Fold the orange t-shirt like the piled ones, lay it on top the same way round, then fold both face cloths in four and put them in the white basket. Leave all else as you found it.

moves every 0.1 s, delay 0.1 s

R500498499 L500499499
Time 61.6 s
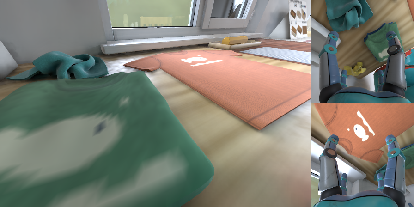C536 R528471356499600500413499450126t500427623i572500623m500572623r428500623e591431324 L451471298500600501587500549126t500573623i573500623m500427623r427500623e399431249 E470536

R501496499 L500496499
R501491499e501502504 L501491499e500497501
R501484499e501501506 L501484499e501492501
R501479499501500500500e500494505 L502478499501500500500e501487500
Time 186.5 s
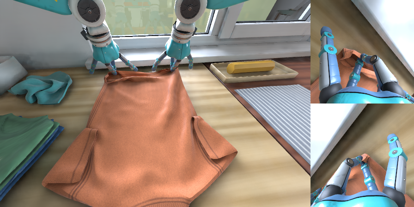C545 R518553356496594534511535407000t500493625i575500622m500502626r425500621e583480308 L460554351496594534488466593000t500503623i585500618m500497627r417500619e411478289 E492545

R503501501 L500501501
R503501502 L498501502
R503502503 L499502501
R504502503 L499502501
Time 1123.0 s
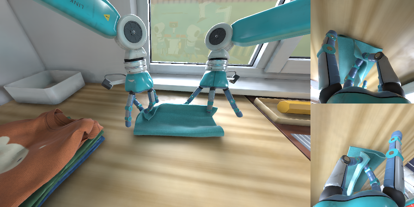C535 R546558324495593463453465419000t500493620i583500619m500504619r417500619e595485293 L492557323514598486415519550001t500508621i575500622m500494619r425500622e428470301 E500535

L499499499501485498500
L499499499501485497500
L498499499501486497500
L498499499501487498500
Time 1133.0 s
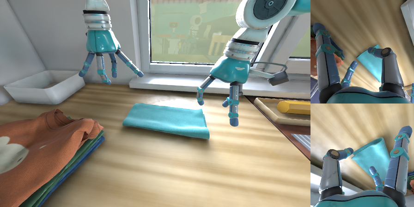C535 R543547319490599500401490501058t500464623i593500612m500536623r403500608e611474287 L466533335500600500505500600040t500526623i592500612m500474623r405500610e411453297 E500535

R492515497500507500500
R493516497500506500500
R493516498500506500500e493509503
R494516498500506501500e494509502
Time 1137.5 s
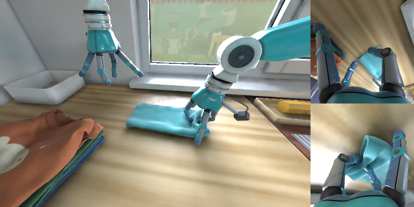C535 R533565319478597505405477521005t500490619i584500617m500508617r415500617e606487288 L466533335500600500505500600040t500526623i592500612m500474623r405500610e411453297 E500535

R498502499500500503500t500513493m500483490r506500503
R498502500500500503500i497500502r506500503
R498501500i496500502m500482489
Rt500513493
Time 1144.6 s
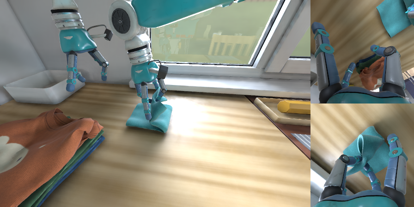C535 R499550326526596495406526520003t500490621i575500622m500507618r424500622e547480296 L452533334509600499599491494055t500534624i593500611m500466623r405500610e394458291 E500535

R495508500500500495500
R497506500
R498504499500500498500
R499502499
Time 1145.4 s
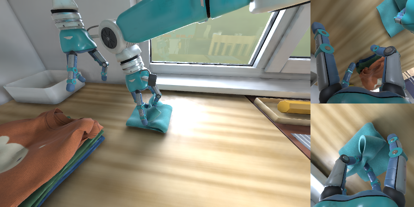C535 R497555326534594493408534520003t500490621i575500622m500506618r424500622e536484291 L452533334509600499599491494055t500534624i593500611m500466623r405500610e394458291 E500535

L498498500
L495498500
L492498500501500499500
L490497501500500498500
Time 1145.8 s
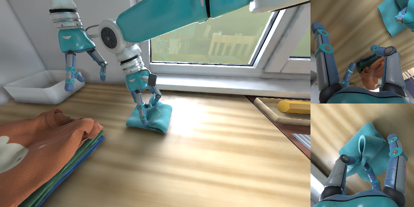C535 R497555326534594493408534520003t500490621i575500622m500506618r424500622e536484291 L451533334509600500599491494055t500534624i593500611m500466623r405500610e393458291 E500535

L489497501500500498500
L487497502500500497500
L486497502500500497500
L486497502500500498500
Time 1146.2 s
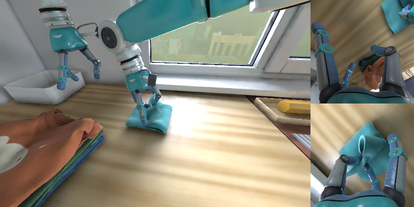C535 R497555326534594493408534520003t500490621i575500622m500506618r424500622e536484291 L446532335513599500599487494055t500534624i593500611m500466623r405500610e389458288 E500535

L486497502500500498500
L486496502500500497500
L486496502500500497500
L487497501500500498500
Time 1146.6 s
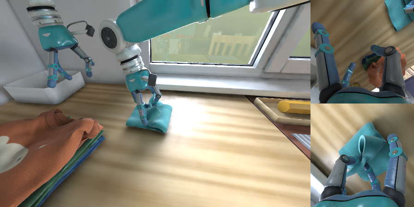C535 R497555326534594493408534520003t500490621i575500622m500506618r424500622e536484291 L440531337517599499598483494055t500534624i593500611m500466623r405500610e385459286 E500535

L488497501500500498500
L490497501500500498500
L492498501
L494498500500500499500
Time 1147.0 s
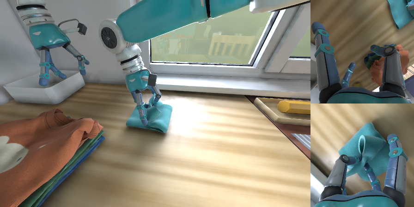C535 R497555326534594493408534520003t500490621i575500622m500506618r424500622e537484291 L435530338519598499598481494055t500534624i593500611m500466623r405500610e381459283 E500535

hold
hold
hold
R499499500500500502500
R498500500500500504500
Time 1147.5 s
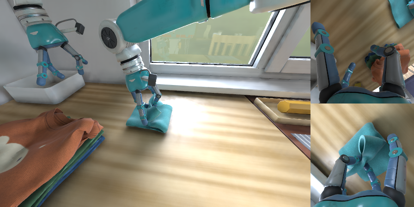C535 R497555326534594493408534520003t500490621i575500622m500506618r424500622e536484291 L434530338520598499598480494055t500534624i593500611m500466623r405500610e380459283 E500535

R497500500500500505500
R497500500500500505500
R497500500501500504500
R496500500501500504500t500516490
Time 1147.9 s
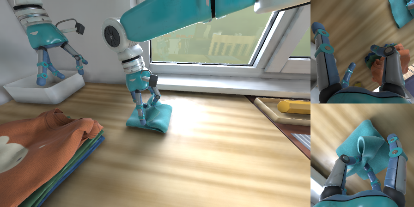C535 R496556327527596493406528520003t500490621i575500622m500507618r424500622e539484292 L434530338520598499598480494055t500534624i593500611m500466623r405500610e380459283 E500535

R495500500501500505500
R496500500501500505500t500514492m500485491
R498499499501500505500t500510494m500489494
R500498499501500504500t500508496m500491496
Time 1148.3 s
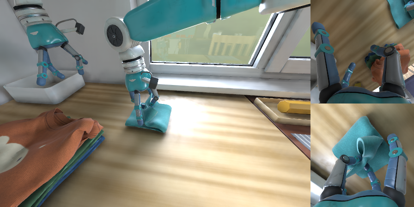C535 R494557327521598495404521520003t500490621i575500622m500507619r424500622e542484293 L434530338520598499598480494055t500534624i593500611m500466623r405500610e380459283 E500535

R501497499501500504500t500505497i505500498m500496498r495500498
R501497498501500505500t500498500i514500492m500504502r486500492e512495505
R501497499501500505500t500490501i516500491m500513503r488500493
R501497499501500504500t500493501i514500491m500510503r489500493
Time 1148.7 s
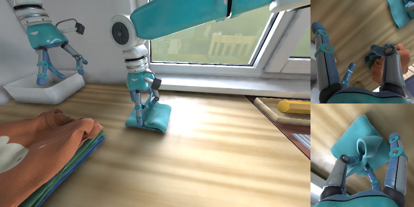C535 R494556327514599497403515521006t500488622i580500619m500509620r419500619e547483295 L434530338520598499598480494055t500534624i593500611m500466623r405500610e380459283 E500535

R501498499501500504500t500488501i510500492m500515502r490500492
R500497499501500505500t500496500m500506501
R501497499501500505500t500492500m500509500
R500497499501500505500i502500498m500506500
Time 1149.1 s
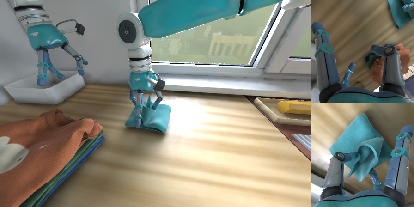C535 R494556327508600498402508521032t500477623i594500611m500522623r406500610e552483296 L434531338520598499598480494055t500534624i593500611m500466623r405500610e381459283 E500535

R497498500
R495499500500500502500i502500498m500502500
R494499500500500502500
R493499500500500502500t500501500i503500497m500499500
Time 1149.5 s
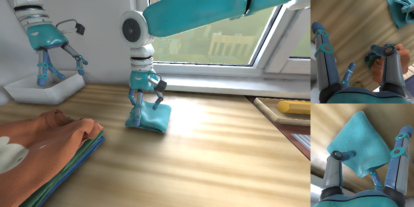C535 R493556328503600499402503521042t500472623i593500611m500528623r404500608e554483297 L434531338520598499598480494055t500534624i593500611m500466623r405500610e381459283 E500535

R493499500501500502500
R494500500501500502500
R494500500501500502500
R494499501500500502500m500499500
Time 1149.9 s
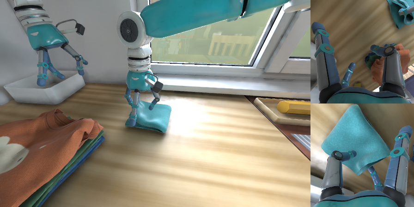C535 R490556328500600500402500521041t500473623i593500611m500527623r404500608e552484296 L434531338520598499598480494055t500534624i593500611m500466623r405500610e381459283 E500535

R493499501500500502500
R493499500501500502500
R493499500501500502500t500504499i503500498m500494498r501500501
R494499500501500503500t500502500i503500497m500498500r499500500
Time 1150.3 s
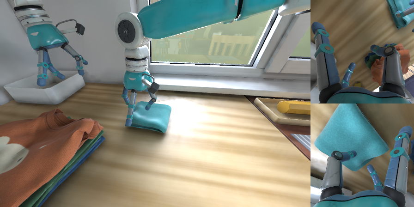C535 R487556329497600500402497521040t500473623i593500611m500526623r404500608e551485296 L434531338520598499598480494055t500534624i593500611m500466623r405500610e381459283 E500535

R494499500t500505499i502500498m500493498r501500501
R494498501500500502500t500500501i502500498m500501501r499500500
R493498501500500502500t500503499i501500500m500495499r501500501
R493499500501500502500t500499500i501500499m500502501r499500500
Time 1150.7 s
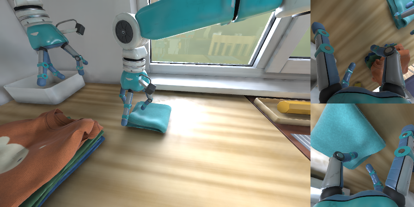C535 R484556329493600501402493521031t500477623i595500609m500522622r404500609e549485295 L434531338520598499598480494055t500534624i593500611m500466623r405500610e380459283 E500535

R493499500501500503500
R494499501t500498501m500502501
R494499501500500502500t500503499i501500499m500495498r501500500
R493498500501500502500t500502500i503500498m500499500r499500499
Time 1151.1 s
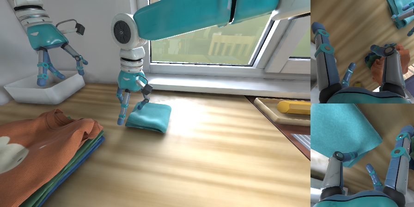C535 R481557330490599502403490521033t500476623i594500611m500523623r405500609e548486295 L434531338520598499598480494055t500534624i593500611m500466623r405500610e380459283 E500535

R493498500501500503500t500505498i502500498m500493497r499500499
R494499500t500500501i503500498m500501501r497500498
R496499500500500501500t500504499i500500499m500493498r498500499
Rt500498501i501500499m500503502r498500498
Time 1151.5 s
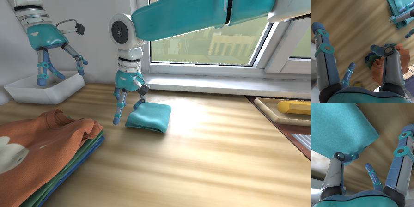C535 R478557330487599502403487521025t500480622i595500609m500518621r406500610e546487294 L434531338520598499598480494055t500534624i593500611m500466623r405500610e380459283 E500535

Ri501500499
Rt500498501i503500497
Rr497500498
R500493499
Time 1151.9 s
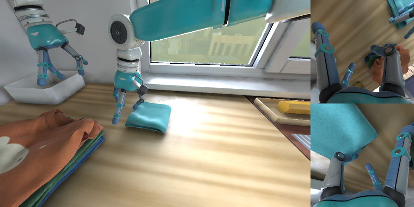C535 R478557330486599502403486521028t500478623i594500610m500520623r406500610e546487294 L434531338520598499598480494055t500534624i593500611m500466623r405500610e380459283 E500535

R500487500501500501500i502500498m500501500r498500498
R500481500501500502500
R500478499501500502500t500499500m500501500e509486505
R502476499i502500498
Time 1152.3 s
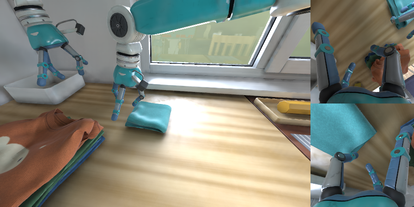C535 R477552331485599503403485520029t500479623i594500611m500521623r404500608e548484295 L434531338520598499598480494055t500534624i593500611m500466623r405500610e381459283 E500535

R505476498500501499500t500499500m500501500
R513477497499501498500m500501500
R520478495499500497500t500499500i502500498m500502500
R527480494499500497500
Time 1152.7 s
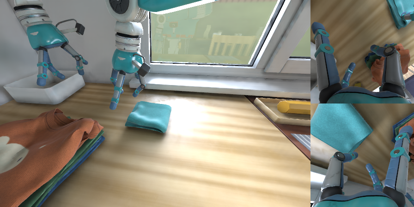C535 R480542330485599504403485521031t500478623i593500611m500522623r404500608e553478297 L434531338520598499598480494055t500534624i593500611m500466623r405500610e381459283 E500535

R531482492499500497500t500498500m500502500
R533484492499500496500i502500498
R533487492499499496500e528487502
R531491492500499497500i502500498e527489501
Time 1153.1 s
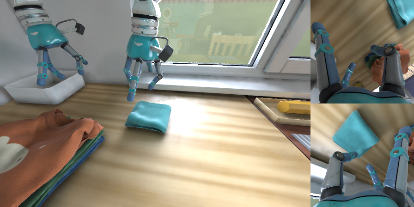C535 R493535327490599502403490521035t500476623i592500612m500524623r404500608e565473299 L434531338520598499598480494055t500534624i593500611m500466623r405500610e380459283 E500535

R530494492500498498500i502500498e527493499 Le501498499
R529496491499497498500
R528496491499497498500t500499500m500501500 L500498500
R528497491500497498500
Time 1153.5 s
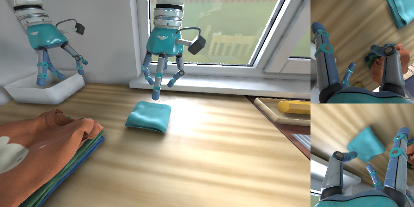C535 R506532324494600502402493519035t500475623i590500614m500525623r404500608e577469299 L434531338520598499598480494055t500534624i593500611m500466623r405500610e381459283 E500535

R529496492500497498500
R530496491499496499500
R529497490499496499500t500499500m500501500
R529497489500497498500
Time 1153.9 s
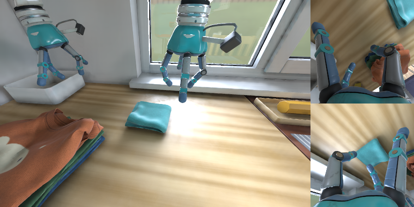C535 R519531320496600501401496514037t500475623i590500614m500525623r404500608e589468297 L434531338520598499598480494055t500534624i593500611m500466623r405500610e381459283 E500535

R529497489500497498500
R530497489499496499500e527492489
R530498490499496499500
R527498491500497499500
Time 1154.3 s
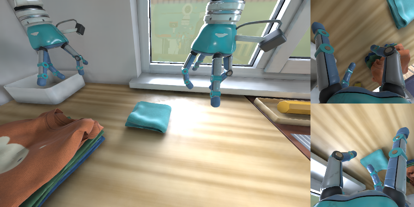C535 R532531315498600501400498508039t500474623i590500614m500526623r404500608e601466292 L434531338520598499598480494055t500534624i593500611m500466623r405500610e381459283 E500535

R523499491500498499500
R518498493500498499500
R513498494
R507498496
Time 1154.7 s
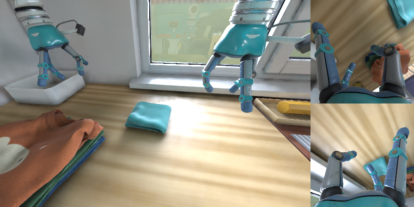C535 R542531312499600501400499504039t500474623i590500614m500526623r404500608e609464288 L434531338520598499598480494055t500534624i593500611m500466623r405500610e381459283 E500535

hold
hold
B500500499
B500500489
B500500473
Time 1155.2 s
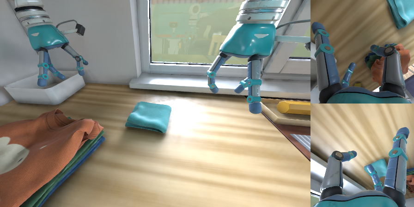C535 R544531311499600500400499504039t500474623i590500614m500526623r404500608e611464287 L434531338520598499598480494055t500534624i593500611m500466623r405500610e381459283 E500535

R501499499 L501498499 B500499461
B500498464
B500497478
hold
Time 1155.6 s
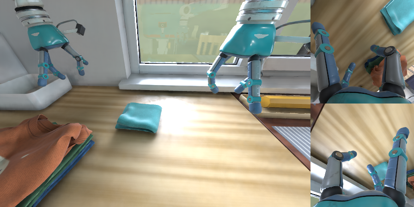C535 R544531311499600501400499504039t500474623i590500614m500526623r404500608e611464287 L434531338520598499598480494055t500534624i593500611m500466623r405500610e381459283 E500535

L499499498
hold
hold
hold
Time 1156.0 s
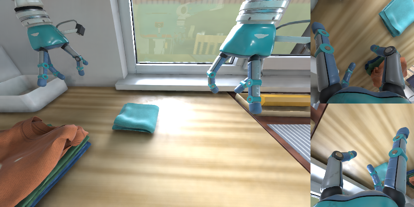C535 R544531311499600501400499504039t500474623i590500614m500526623r404500608e611464287 L434531338520598499598480494055t500534624i593500611m500466623r405500610e381459283 E500535

hold
hold
L505498498500500501500 B500500500
R501499498 L510499496500501502500
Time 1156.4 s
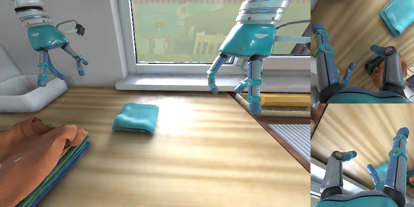C535 R544531311499600500400499504039t500474623i590500614m500526623r404500608e611464287 L434531338520598499598480494055t500534624i593500611m500466623r405500610e381459283 E500535

R502499498 L516499495501502504500
R502498497 L520498494501502505500t500499500m500501500
R503498496 L525499492500502505500
R504499496 L528500491500502506500
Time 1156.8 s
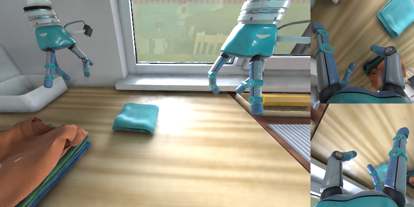C535 R544531311499600501400499504039t500474623i590500614m500526623r404500608e611464286 L440531336515599499599485492055t500534624i593500611m500466623r405500610e385458286 E500535

R505499496 L530500491501502507500
R505499496 L529500492501503507500t500499500m500501500
R506498496 L529500492501503507500
R506498496 L528501493501502506500t500498499m500502499
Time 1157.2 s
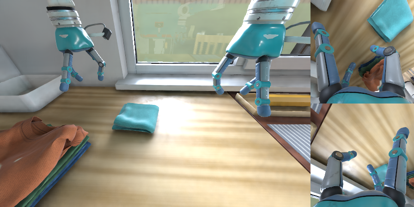C535 R546531309499600501400499504039t500474623i590500614m500526623r404500608e613464285 L452532333505600500599495488053t500533624i593500611m500467623r405500610e394457291 E500535

R507498495 L529501493501502506500t500499500m500501500
R507499495 L528502493500502507500e531497511
R508499495 L529502494501502506500e532498510
R509499495 L529503494501501505500e533500509
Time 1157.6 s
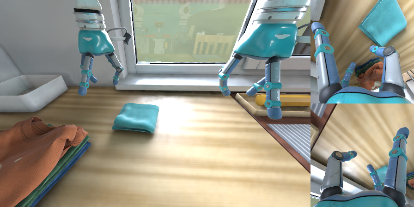C535 R549531308499600501400499504039t500474623i590500614m500526623r404500608e616463283 L464533330495600501599505485051t500532623i593500611m500468623r405500610e407456296 E500535

R510499495 L530504494501501505500
R512498494 L532505493501500504500
R514498494 L533508493501500504500
R514498494 L533509494501500504500t500499500m500501500
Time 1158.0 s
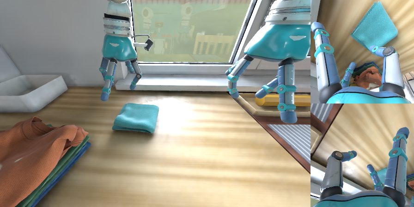C535 R554531306499600501400499504039t500474623i590500614m500526623r404500608e620463280 L477536327488599502598512484051t500532623i593500611m500468623r405500610e422457300 E500535

R514499494 L531511495501500504500
R514499494 L528512495501500504500
R513499494 L524514495501500504500
R511498494 L521515496501500504500
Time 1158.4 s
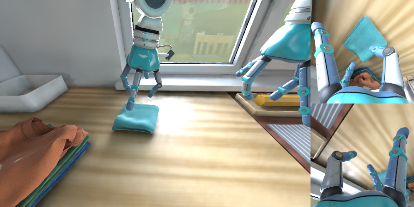C535 R560531303499600501400499504039t500474623i590500614m500526623r404500608e625462275 L491541325481598503597519485049t500531623i593500611m500469623r405500610e437462300 E500535

R508498494 L515516498501501504500
R506499495 L510518498
R505499496 L506520499500500501500
R503498497 L504520499
